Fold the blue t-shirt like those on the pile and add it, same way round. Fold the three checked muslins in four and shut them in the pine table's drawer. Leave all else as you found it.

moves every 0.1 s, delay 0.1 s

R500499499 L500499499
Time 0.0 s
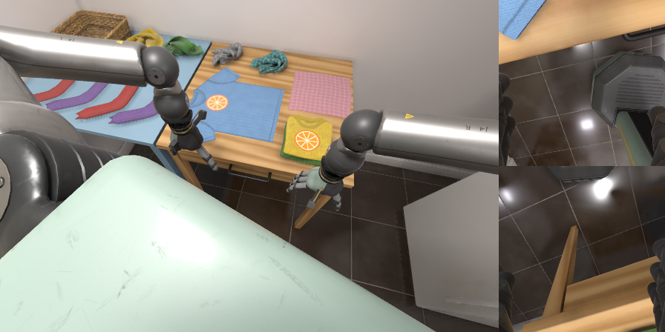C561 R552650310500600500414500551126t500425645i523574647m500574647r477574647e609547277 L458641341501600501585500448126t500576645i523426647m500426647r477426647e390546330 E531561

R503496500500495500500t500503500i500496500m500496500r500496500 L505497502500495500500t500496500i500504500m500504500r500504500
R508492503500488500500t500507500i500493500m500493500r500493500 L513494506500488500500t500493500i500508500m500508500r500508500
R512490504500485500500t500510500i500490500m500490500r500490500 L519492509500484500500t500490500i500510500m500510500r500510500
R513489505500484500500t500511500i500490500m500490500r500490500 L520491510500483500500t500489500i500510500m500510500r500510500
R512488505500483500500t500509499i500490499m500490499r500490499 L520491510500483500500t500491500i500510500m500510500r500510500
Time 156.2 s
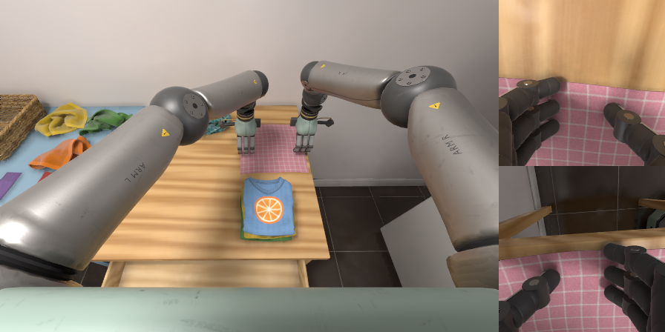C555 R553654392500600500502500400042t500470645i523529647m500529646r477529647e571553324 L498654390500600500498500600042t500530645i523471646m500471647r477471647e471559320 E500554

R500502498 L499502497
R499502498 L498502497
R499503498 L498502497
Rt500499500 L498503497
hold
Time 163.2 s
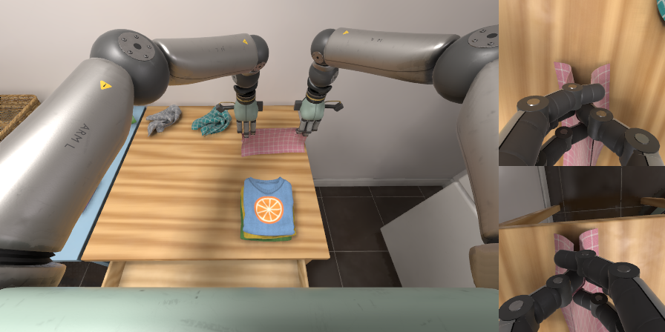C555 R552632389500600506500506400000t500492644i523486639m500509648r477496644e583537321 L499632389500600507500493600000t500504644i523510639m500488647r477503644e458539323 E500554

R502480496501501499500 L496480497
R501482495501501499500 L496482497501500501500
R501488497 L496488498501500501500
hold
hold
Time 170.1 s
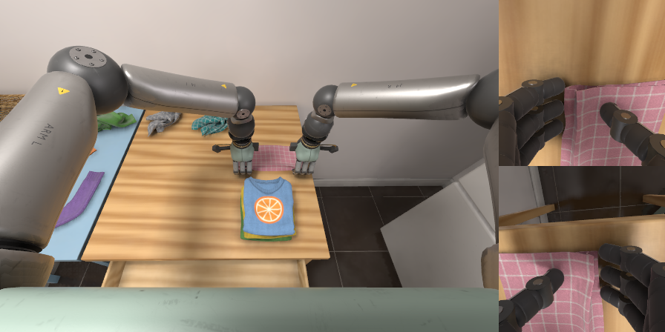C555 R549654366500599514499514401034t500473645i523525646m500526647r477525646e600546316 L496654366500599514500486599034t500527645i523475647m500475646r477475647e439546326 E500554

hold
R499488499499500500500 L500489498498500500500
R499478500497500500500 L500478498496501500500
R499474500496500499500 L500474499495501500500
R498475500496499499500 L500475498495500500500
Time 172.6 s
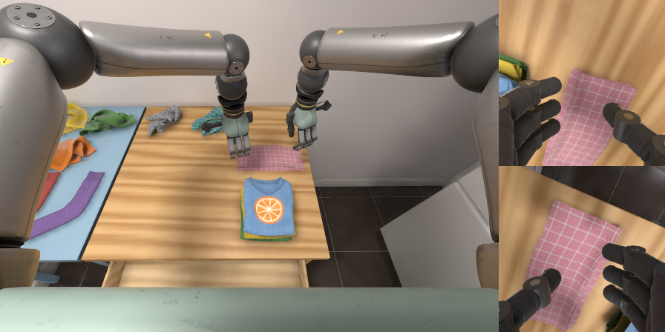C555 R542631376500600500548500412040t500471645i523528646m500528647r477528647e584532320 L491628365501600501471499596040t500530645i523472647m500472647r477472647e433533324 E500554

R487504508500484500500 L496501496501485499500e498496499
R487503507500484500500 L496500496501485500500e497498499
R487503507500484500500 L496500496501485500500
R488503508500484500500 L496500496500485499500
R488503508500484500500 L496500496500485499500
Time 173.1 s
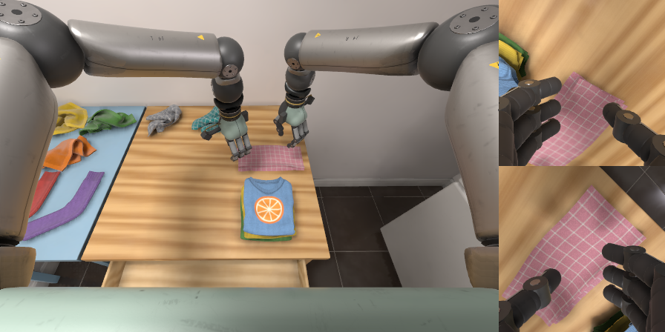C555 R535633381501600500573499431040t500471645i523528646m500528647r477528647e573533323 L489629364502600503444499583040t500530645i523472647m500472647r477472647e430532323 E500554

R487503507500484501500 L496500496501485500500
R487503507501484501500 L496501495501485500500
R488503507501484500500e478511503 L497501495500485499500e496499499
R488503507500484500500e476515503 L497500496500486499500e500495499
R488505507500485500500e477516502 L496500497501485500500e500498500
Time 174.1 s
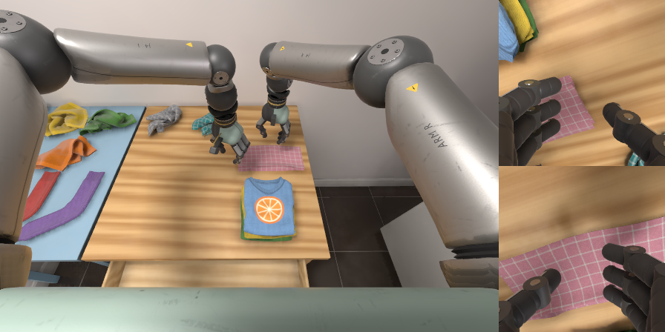C555 R524640389500600499598499480040t500471645i523528646m500528647r477528647e555543325 L486631361502600506408500538040t500530645i523472647m500472647r477472647e425534322 E500554

R498517498501492500500e493517501 L501504499501484500500
R498517498500492500500e490519500 L500504498501484500500e504502502
R498517497500492500500e489519499 L500505498502484500500e506497500
R499515498500493500500e490515499 L500504499502485500500e506498502
R499510498 L500503499501491500500
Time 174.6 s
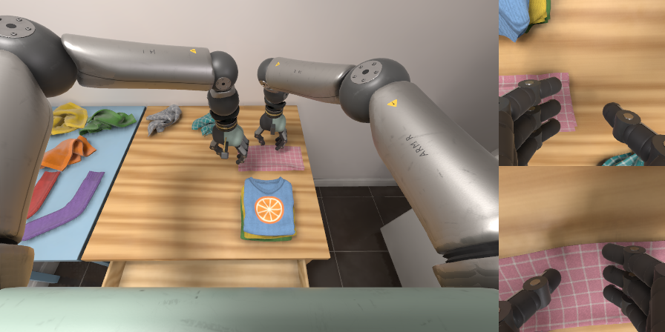C555 R522650389500600499600500496040t500471645i523528646m500528647r477528647e552551325 L486634361500600508400499508040t500530645i523472647m500472647r477472647e426535323 E500554

hold
R501499498501500500500
hold
R501498498
hold
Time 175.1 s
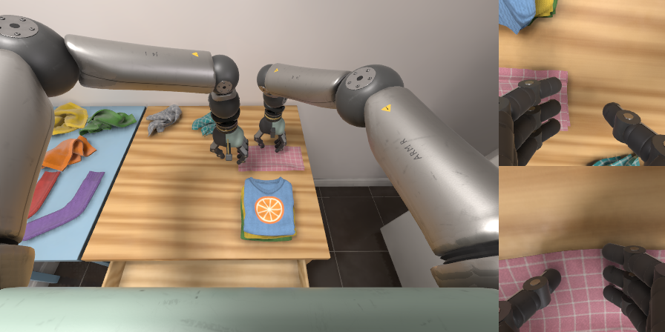C555 R522653389500600500600500499040t500471645i523528646m500528647r477528647e552552325 L486635361500600509400500500040t500530645i523472647m500472647r477472647e426535323 E500554

hold
hold
R502499497
hold
hold
R500499498
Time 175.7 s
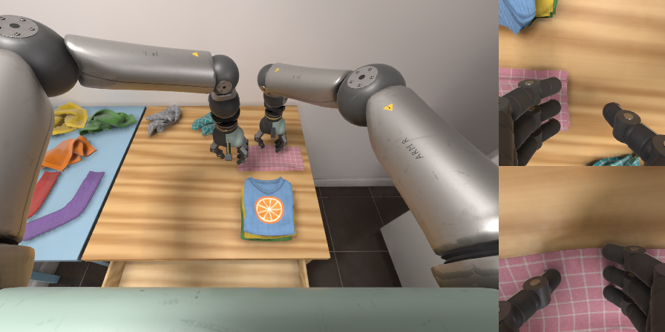C555 R522653389500600500600500499040t500471645i523528646m500528647r477528647e552552325 L486635361500600509400500500040t500530645i523472647m500472647r477472647e426535323 E500554

hold
hold
R501501498
R501502498
R501503498
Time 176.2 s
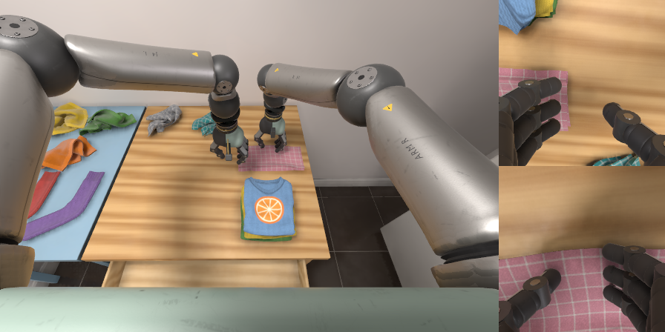C555 R522653389500600500600500499040t500471645i523528646m500528647r477528647e552552325 L486635361500600509400500500040t500530645i523472647m500472647r477472647e426535323 E500554

R500502498
R500502498
R500502498
R501502498
R501503498
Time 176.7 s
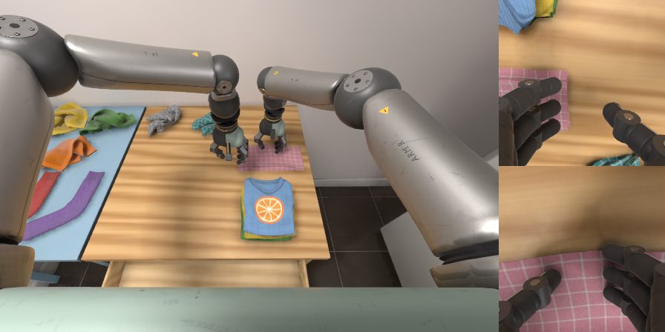C555 R522655389500600500600500499040t500471645i523528646m500528647r477528647e551553325 L486635361500600509400500500040t500530645i523472647m500472647r477472647e426535323 E500554

L500499499
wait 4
Rt500503500i500497500m500497500r500497500
R501502498t500504500i500495500m500495500r500495500
hold
Rt500504500i500495500m500496500r500495500
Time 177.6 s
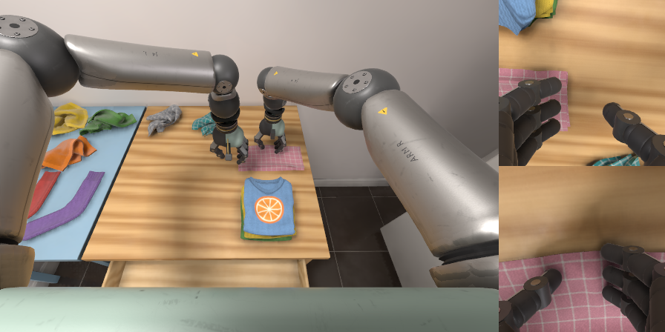C555 R522655389500600500600500499037t500472645i523526646m500527646r477526646e551554325 L486635361500600509400500500040t500530645i523472647m500472647r477472647e426535323 E500554

Rt500504500i500495500m500496500r500495500
Rt500504500i500495500m500496500r500495500
Rt500504500i500495500m500496500r500495500
Rt500504500i500495500m500496500r500495500
R501503497i500495500m500496500r500495500
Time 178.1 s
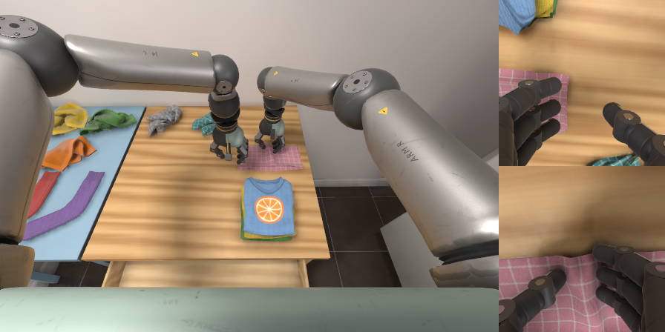C555 R522655389500600500600500499027t500476644i523518646m500521646r477520647e551554325 L486635361500600509400500500040t500530645i523472647m500472647r477472647e426535323 E500554

Rt500504501i500495500m500496501r500495500
Ri500495500m500496501r500495500
R502502497t500504500i500495500m500496500r500495500
Rt500505500i500495500m500495500r500495500
Rt500505500i500495500m500495500r500495500
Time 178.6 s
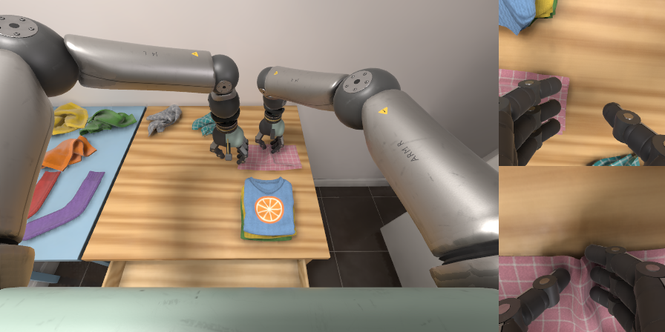C555 R522655389500600500600500499017t500480645i523511647m500515647r477513647e551554325 L486635361500600509400500500040t500530645i523472647m500472647r477472647e426535323 E500554

Rt500505500i500495500m500496500r500495500
Rt500505500i500495500m500495500r500495500
Rt500505500i500495500m500495500r500494500
Rt500501500i500495500m500495500r500494500
Rt500499500i500495500m500494500r500494500
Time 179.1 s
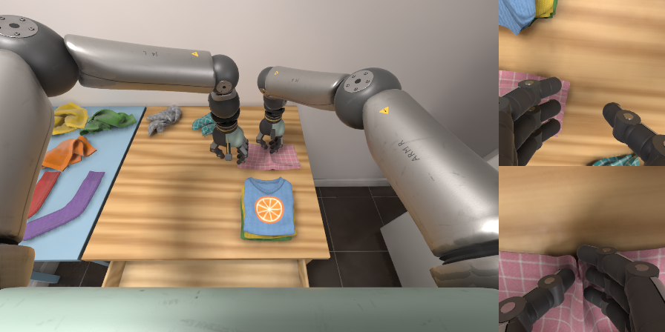C555 R522655389500600500600500499008t500485645i523505647m500510647r477507647e551553325 L486635361500600509400500500040t500530645i523472647m500472647r477472647e426535323 E500554

Ri500497500m500494500r500494500
Rm500493499r500496499
Rm500493499
Rt500507498i500496499m500496498r500495498
R499502497t500518492i500491495m500491495r500490495
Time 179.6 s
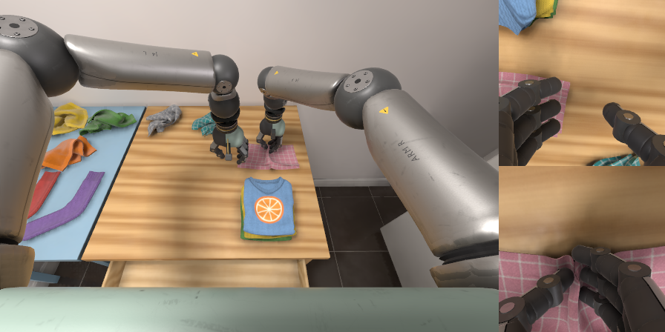C555 R522655389500600500600500499004t500483645i523500647m500505647r477501647e551553325 L486635361500600509400500500040t500530645i523472647m500472647r477472647e426535323 E500554

Rt500528485i500486492m500486492r500485492
Rt500528484i500487492m500484491r500486492
R501502498i500492496r500491495
Ri500497499
Rt500523486
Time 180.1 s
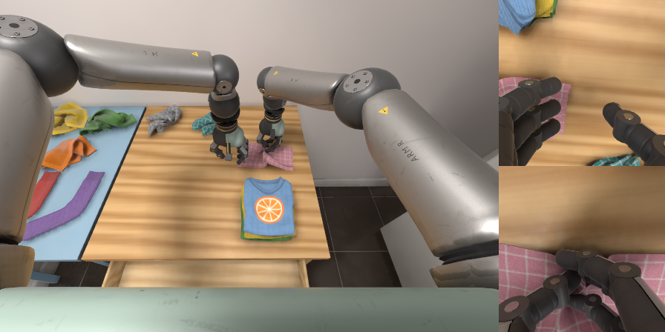C555 R522655389500600500600500499000t500490643i523486639m500508647r477490642e551554325 L486635361500600509400500500040t500530645i523472647m500472647r477472647e426535323 E500554

hold
R501503497
hold
Rm500480492
hold
hold
R502502498
hold
R502503497
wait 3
R502502498
hold
hold
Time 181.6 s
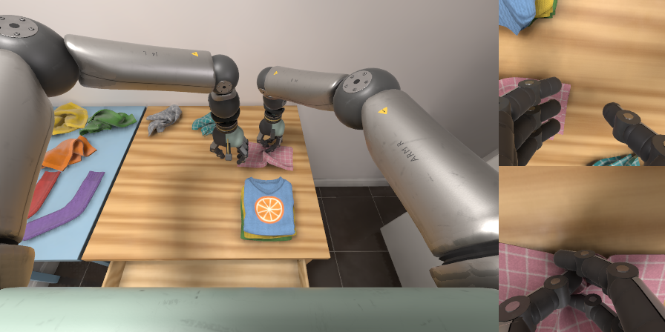C555 R522655389500600500600500499000t500491643i523485639m500509647r477490642e551554325 L486635361500600509400500500040t500530645i523472647m500472647r477472647e426535323 E500554

R501503497
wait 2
R502502498498499504500 L510501501t500498500i500502500m500502500r500502500
R503501498496499508500 L519503503t500499500i500501500m500501500r500501500
R503501498495499509500t500521487 L523503504501500500500t500493498i500504499m500503499r500503499
R503501498495500509500r500499499 L523503504t500498500i500502500m500501500r500501500
R502501498495500509500 L522503503t500498500r500501500
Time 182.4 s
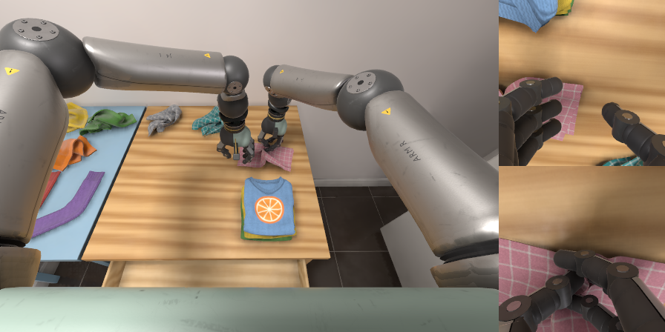C555 R522655389492600495600508500000t500493642i523485639m500510648r477486639e553555325 L493636363500600509400500500037t500528645i523474647m500473646r477473646e432537324 E500554

R502500498495499509500 L521503503501500500500t500492498i500504499m500504499r500504499
R502500498495499509500 L521503503t500499500i500501500m500501500r500501500
R502500498495499509500t500518489 L521503503501500499500t500498500i500502500m500501500r500501500
R501500497495499508500m500477490 L521503504502500499500t500503501i500499500m500500501
R501500497496499507500 L521504504
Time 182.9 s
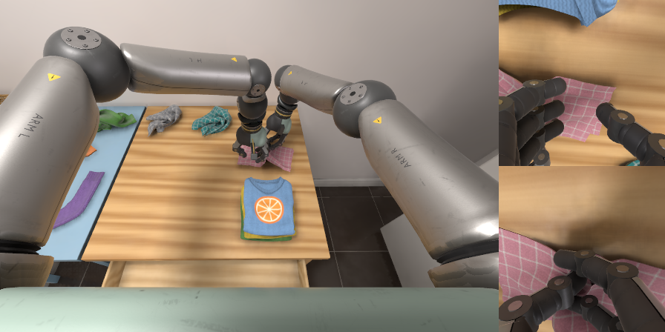C555 R522654390476596486597525500000t500495641i523485639m500511648r477486639e552559325 L505638365500599511400500500030t500523644i523477646m500476646r477476646e444540325 E500554

R500500497498500505500 L520506504
L519509504
L519510504
L517508503
R500500496 L510505501
